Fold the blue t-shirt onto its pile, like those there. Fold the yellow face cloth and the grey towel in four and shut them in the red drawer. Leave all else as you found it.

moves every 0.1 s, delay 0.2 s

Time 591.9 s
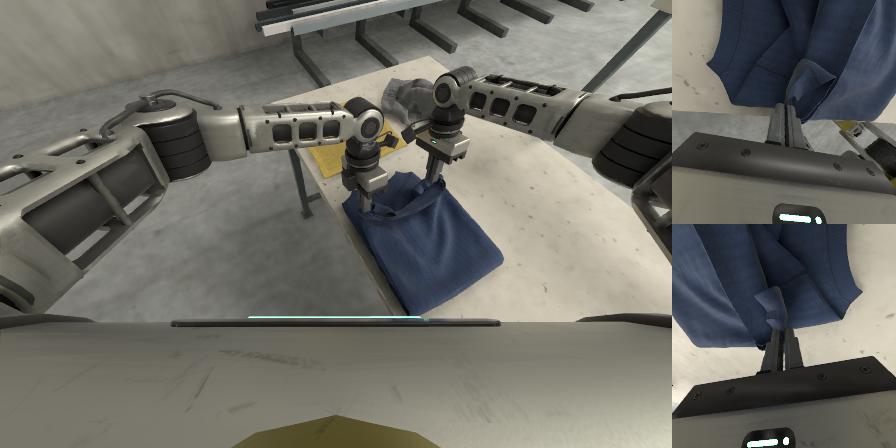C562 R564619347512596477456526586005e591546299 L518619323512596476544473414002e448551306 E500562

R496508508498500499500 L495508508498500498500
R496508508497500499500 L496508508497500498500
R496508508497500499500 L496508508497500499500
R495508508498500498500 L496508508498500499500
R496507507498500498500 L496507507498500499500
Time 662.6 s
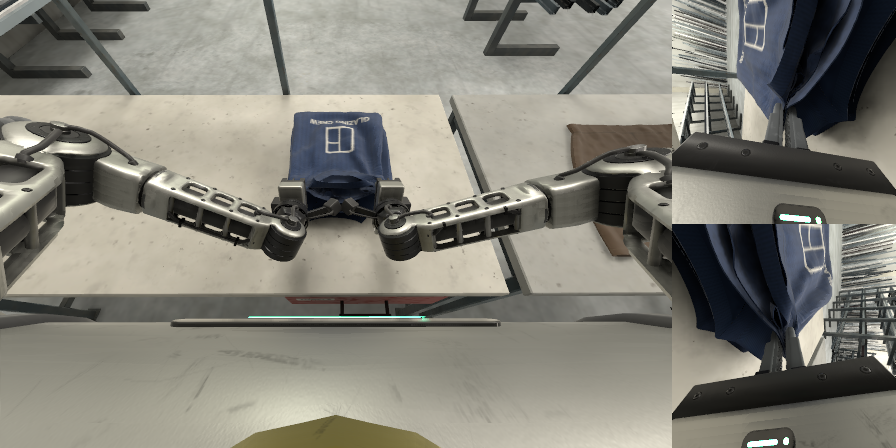C562 R528613335500551586500414551007e594556292 L479613335500550586500586450005e415553298 E500562

R501503495 L501503495
R501502496 L500502496
L499502498
R500501499
R500501500500500500503 L500500499500500500510
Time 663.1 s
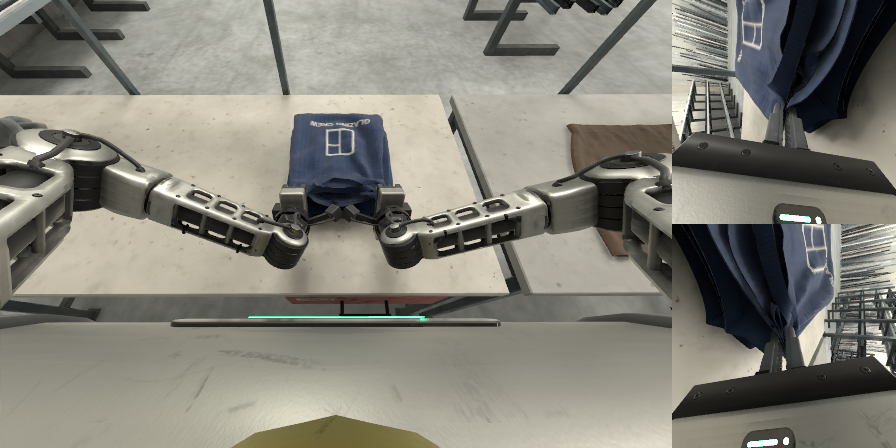C562 R528614333499550587500413550007e594558291 L479614333499550587500587450005e416555297 E500562

R499499500e498497503 L500499500500500500504
R499498500500500500509 L500498500500500500503
R500497500 L500497501
R500497501500500500509 L500497501500500500515
R500496502 L500497501
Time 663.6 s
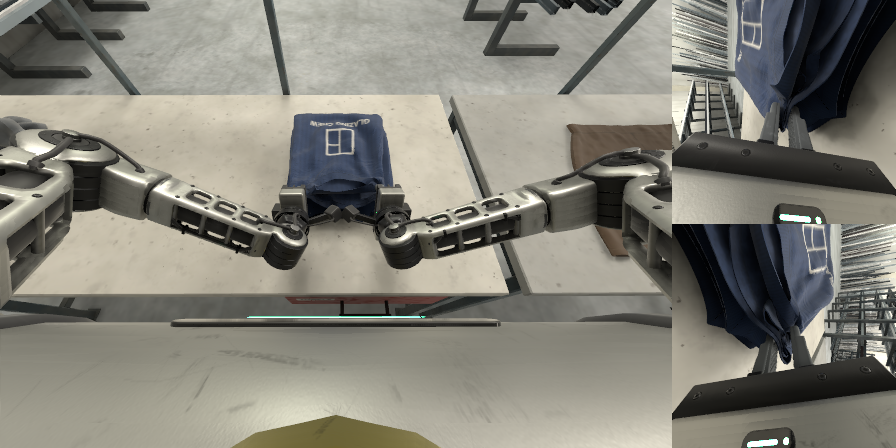C562 R528614333499550587500413550019e594557292 L479614333499550587500587450018e416554297 E500562

R500497501 L500497501
R500498499 L500498499
R500499497499500500500 L500499497499500500500
R500499494 L500499494
R501499491499500500500 L500499491499500500500e501499501
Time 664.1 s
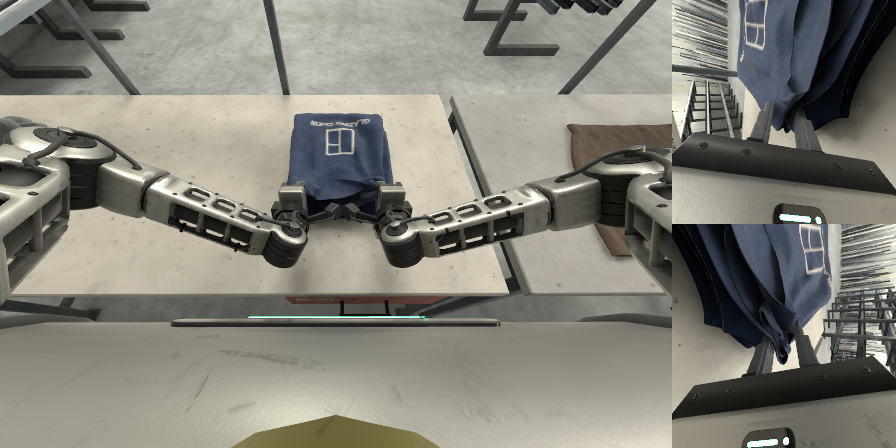C562 R528612333499550586500414550028e594556292 L479613332499550586500586450028e416554297 E500562

R501500488499500500500 L500500488498500500500
R500500487498500500500 L500499487
R499500486 L500500486499500500500
R500500485499500500500 L500500485499500500500
R500500484499500500500 L500500485498500500500
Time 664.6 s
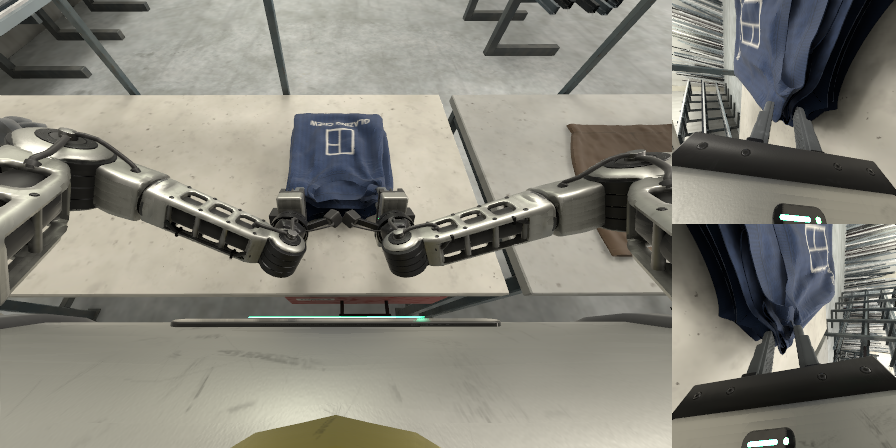C562 R528612327500553585500415553028e595557291 L479612326499552585500585448028e416555297 E500562

R500499485499500500500 L500500485
R500499486498500500500 L500500486499500500500
R500500487e499501500 L501499486499500500500
R500500488499500500500 L500498488499500500500
R500498490499500500500 L500499490498500500500
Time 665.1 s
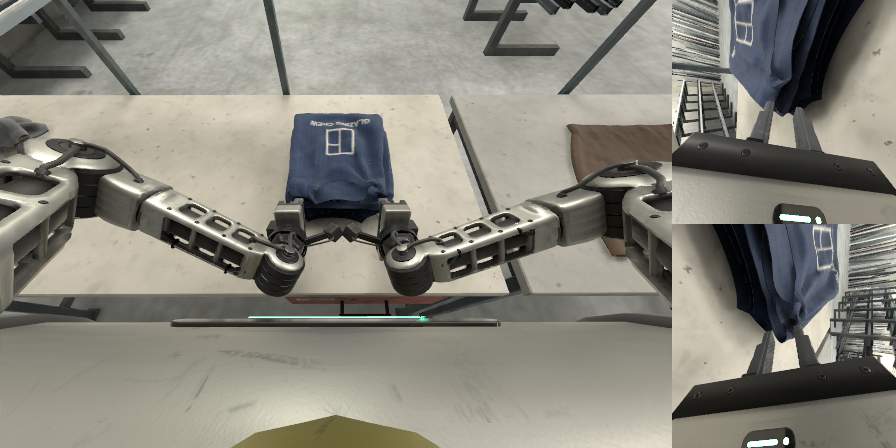C562 R528612319499555584500416555028e595559290 L479612319499554584500584446028e416557296 E500562

R500497491497500500500 L500498492497500500500e501498502
R500496493496500500500 L500496493496500500500
R500493494495500500500 L500493494495500500500
R500491494495500500500 L500491494495500500500
R500490495495500500500 L500490495496500500500
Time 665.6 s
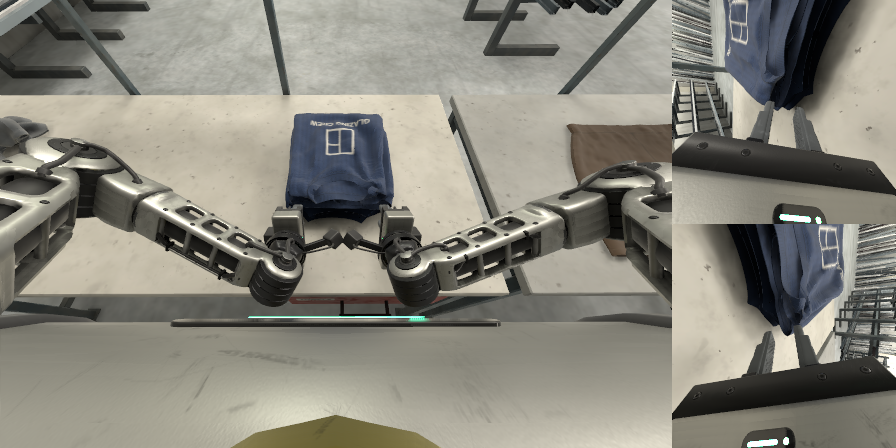C562 R528610314499559580500420559028e595559290 L479610314500560580500580440028e416556296 E500562

R500490496496500500500 L500490495496500500500
R500493497 L500493497
R500497499499500500500 L500498499499500500500
hold
hold
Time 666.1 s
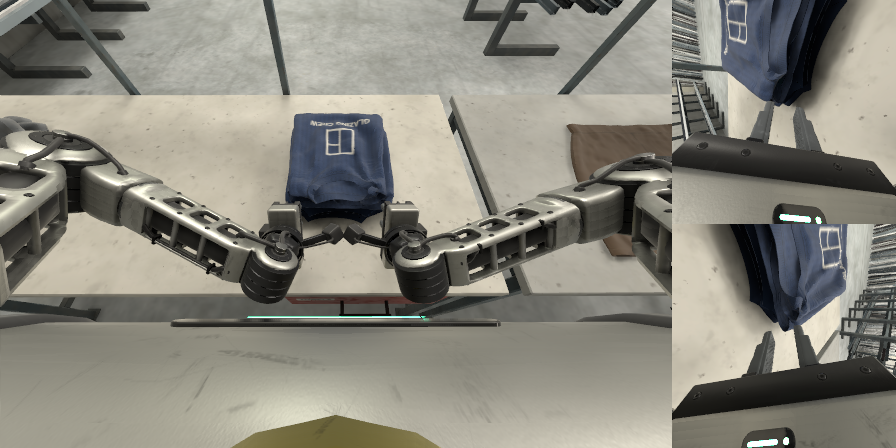C562 R528606312499564577500423564028e596557290 L479606312500564577500577436028e415555297 E500562

hold
hold
hold
L500500501
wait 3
R500498507495500499497 L500498507495500500496
R499496514489500499493 L501496513489500500493
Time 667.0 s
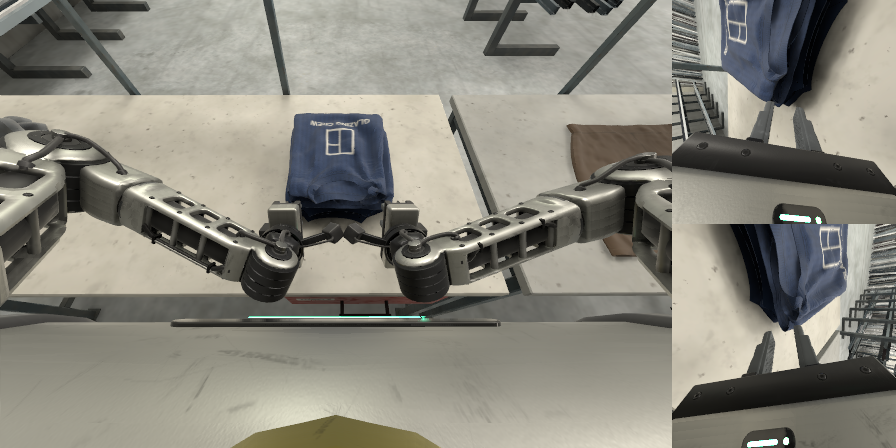C562 R528606312499564577500423564028e596557290 L479606312500564577500577436028e415554297 E500562

R499495517487501500500 L501494516487500500500
R499495516487501500497 L501495516487500500497
R499496516487500500500e503482506 L501496516487500500500
R499497516487500500497e502483506 L501497516486500500497
R499498516487500500500e501484506 L501498516486500500500
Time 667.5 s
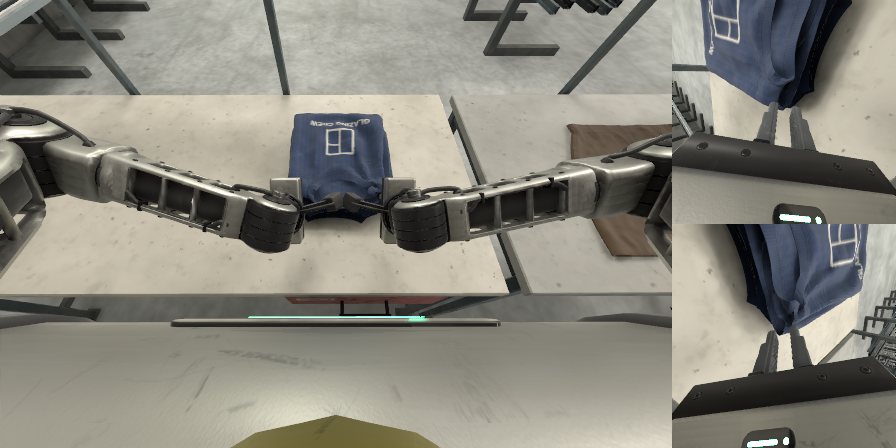C562 R527604320500579561499439579018e598549293 L480604320500579561500561421018e410546298 E500562

R499499516487500500500 L502499516487500500497
R499500517487500500500 L502500517487500500500
R499502518487500500495 L502501518487500500500
R499502520487500500500 L502502520487500500500
R499502521487500500500 L502502521487500500497
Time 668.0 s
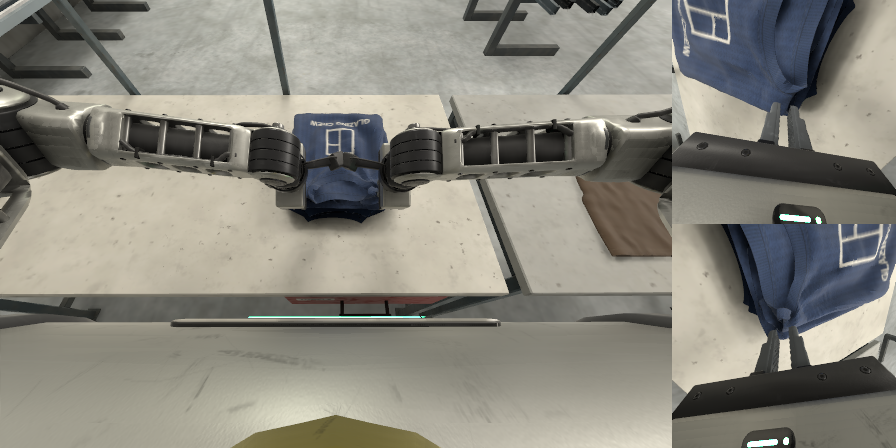C562 R527604329501592540499460592010e597543296 L481604329499592540500540408012e410541299 E500562

R499502521487500501500 L502502521487500500500
R499502521487500500500 L502503520487500500500
R499502519487500500500 L502503518487500500500
R499503516487500500496 L502502516487500499500
R500503512487500500500 L502502512487500499500e516497507
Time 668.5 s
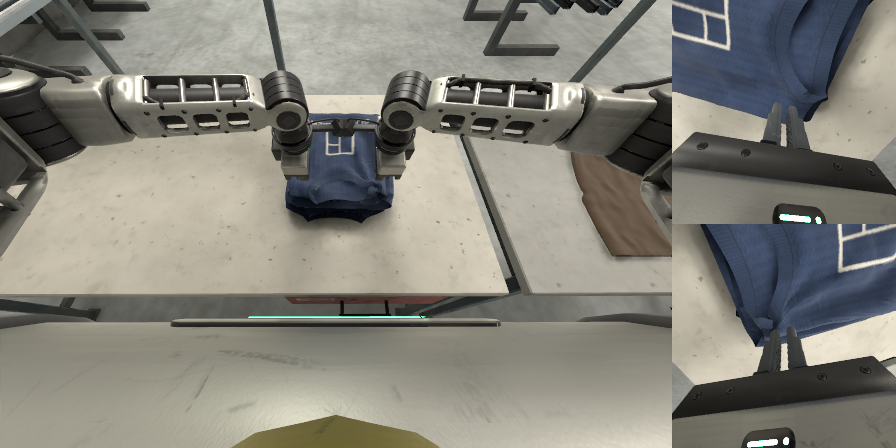C562 R526605340500599517499483599010e590541300 L482605340499599516500516401008e417540303 E500562

R499503508488500500500 L501503508488500500503e516499506
R499504505492500500500 L500505506492500500503
R500507504496500500500 L500507504496500500495
R501510503497500500500 L500510503498500500500
R500513503498500500500 L500513502498500500500
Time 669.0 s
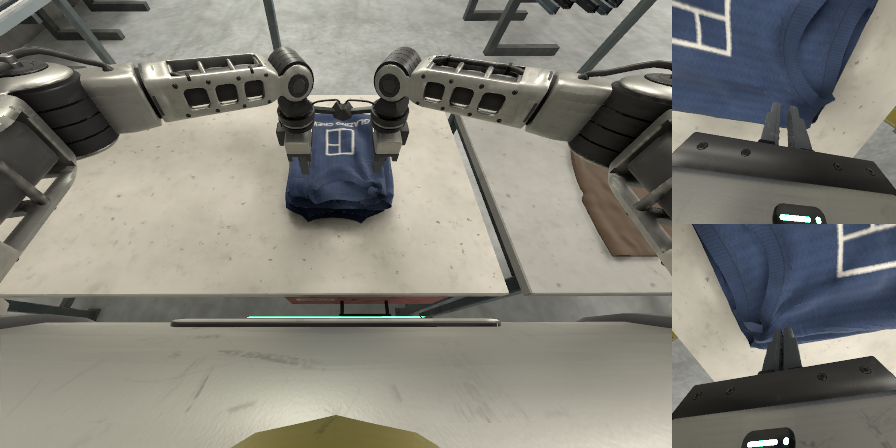C562 R526607345500600499499501600002e584542303 L482607345500600498501498400002e424540305 E500562

R500515502498500500500 L500515502498500500500
R500515501498500500500 L500515501498500500500
R500509500 L500510500
R500503500
hold
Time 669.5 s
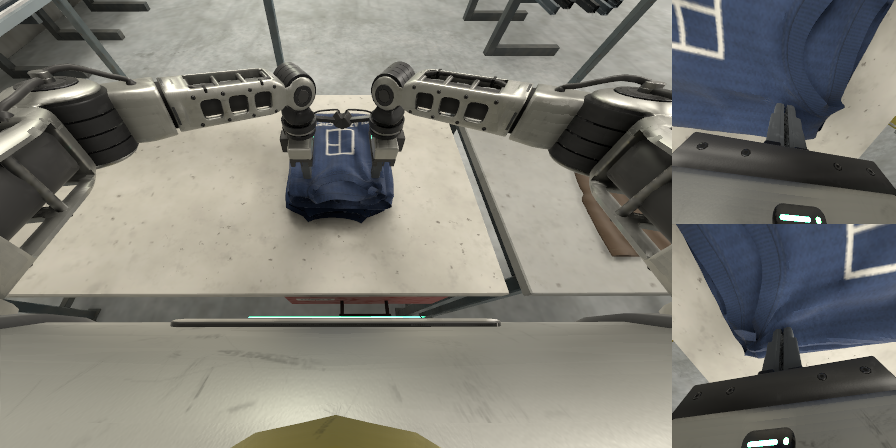C562 R526614345500600495499505600002e581545303 L482614345500600495501495400003e426544305 E500562

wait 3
R500501500 L499501500
hold
R500502499 L500502500
R500502499
R500502500
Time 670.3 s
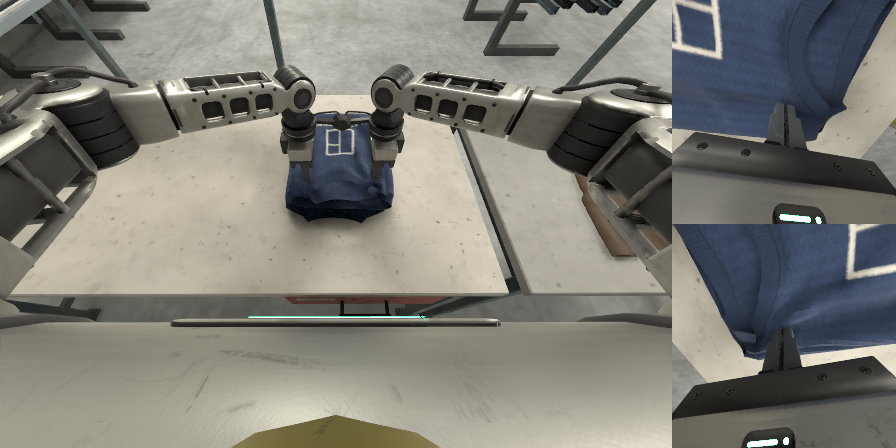C562 R526614345500600495499505600002e581546303 L482614345500600495501495400003e426544305 E500562

L500501500
R500501500
R500501500
R500501500
R500501500
